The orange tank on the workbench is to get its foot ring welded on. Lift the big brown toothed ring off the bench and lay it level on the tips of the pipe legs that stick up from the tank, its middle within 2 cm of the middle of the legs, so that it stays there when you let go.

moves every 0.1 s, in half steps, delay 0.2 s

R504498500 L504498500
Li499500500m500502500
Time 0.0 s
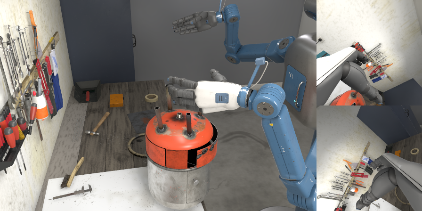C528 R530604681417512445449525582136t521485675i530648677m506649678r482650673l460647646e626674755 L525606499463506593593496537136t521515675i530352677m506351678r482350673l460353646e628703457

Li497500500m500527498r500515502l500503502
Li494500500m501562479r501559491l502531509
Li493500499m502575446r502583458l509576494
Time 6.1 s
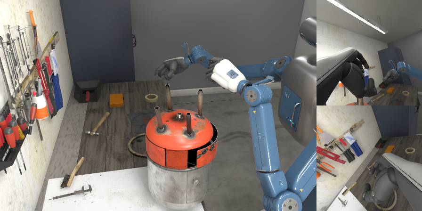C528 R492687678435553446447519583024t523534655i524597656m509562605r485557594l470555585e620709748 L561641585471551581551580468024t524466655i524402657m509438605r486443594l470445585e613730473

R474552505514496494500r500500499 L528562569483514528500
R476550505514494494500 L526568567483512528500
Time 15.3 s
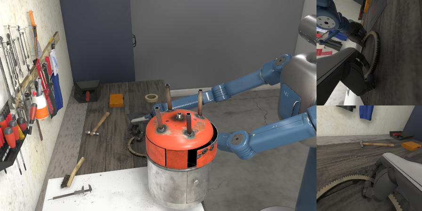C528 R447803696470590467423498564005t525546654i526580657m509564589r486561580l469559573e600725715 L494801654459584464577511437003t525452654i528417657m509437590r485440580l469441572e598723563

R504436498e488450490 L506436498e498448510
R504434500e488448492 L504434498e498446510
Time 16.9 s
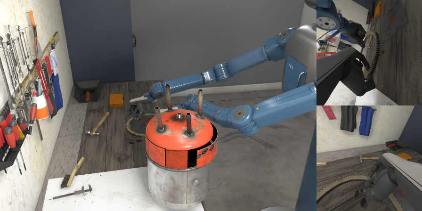C528 R447763696470589467423497564005t525546654i526580657m509564589r485561579l469559573e600687716 L494761655459584464577511437004t525451654i528417657m509436589r486439579l469441572e598685561

R504448498e486450486 L504448498e500448516
R504446498e488450488 L504444498e500448516
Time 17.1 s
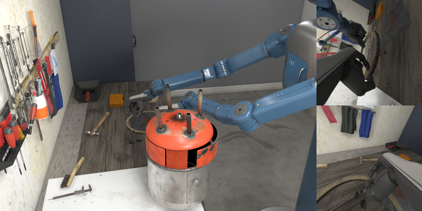C528 R448758696470589467423497564005t525546654i526580657m509564589r485561579l469559573e600682716 L494757655459584464577511437004t525452654i528417657m509436589r486439579l469441572e598680562

R506446498e488452486 L506448498e502448516
R506444498e488450486 L506444498e502448516
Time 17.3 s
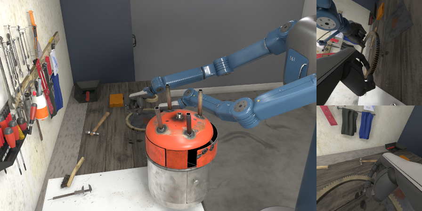C528 R447754696470589467423497564005t525546654i526580657m509564589r485561579l469559573e600678716 L494752655459584464577511437004t525452654i528417657m509436589r486439579l469441572e598676562

R506444498e486450486 L506446498e502446516
R504442498e486448486 L506442498e500446516
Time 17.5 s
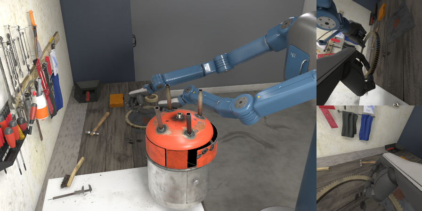C528 R447749696470589467423497564005t525546654i526580657m509564589r485561579l469559573e600673716 L494747655459584464577511437004t525452654i528417657m509436589r486439579l469441572e598671562

R504440498e486448488 L506442498e500444516
R504442498e486448486 L504442498e500446516
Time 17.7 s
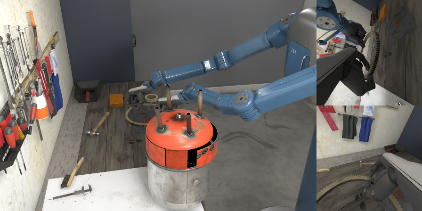C528 R448744696470589467423497564005t525546654i526580657m509564589r485561579l469559573e600668716 L494743655459584464577511437004t525452654i528417657m509436589r486439579l469441572e598666561

R506446498e486450486 L504446496e500446516
R506446498e486450486 L506446498e500446516
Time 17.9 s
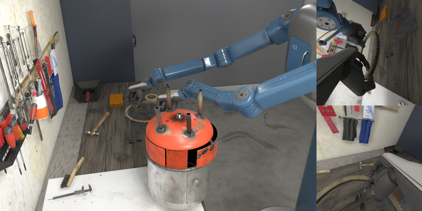C528 R447739696470589467423497564005t525546654i526580657m509564589r485561579l469559573e600663716 L494737655459584464577511437004t525451654i528417657m509436589r486439579l469441572e598661561

R506444498e486450486 L506444498e500446516
R506442498e486450486 L506444498e500446518
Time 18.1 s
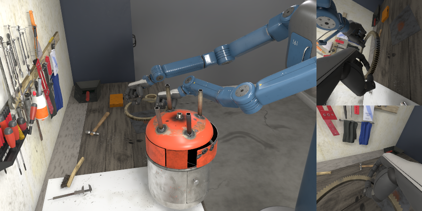C528 R447735696470589467423497564005t525546654i526580657m509564589r485561579l469559573e600658716 L494733655459584464577511437004t525452654i528417657m509436589r486439579l469441572e598656561

R506444498e486450486 L506444496e502446518
R506444498e486448486 L506444498e500446518
